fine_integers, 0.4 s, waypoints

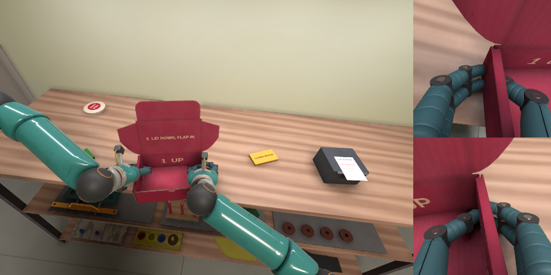R 577 -114 24, 80 19 -57, 25 -97 3, 3, tips 0 -10 144, 12 10 146, -12 11 146. L 501 89 29, 70 10 -71, 26 -96 13, 4, tips 0 18 144, 12 -3 145, -12 -3 145. Base. Camera 169 -205 578, 70 15 -70, 26 -96 6
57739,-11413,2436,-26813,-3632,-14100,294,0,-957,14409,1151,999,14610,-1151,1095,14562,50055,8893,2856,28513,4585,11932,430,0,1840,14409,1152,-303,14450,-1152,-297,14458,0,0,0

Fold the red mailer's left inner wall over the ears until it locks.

57836,-11455,2041,-26622,-3545,-14375,47,0,1380,13127,1151,-1486,13213,-1151,-1369,13186,50257,8383,2840,29402,5305,12072,0,0,-12,13550,1152,1110,13690,-1151,1324,13588,1,1,1
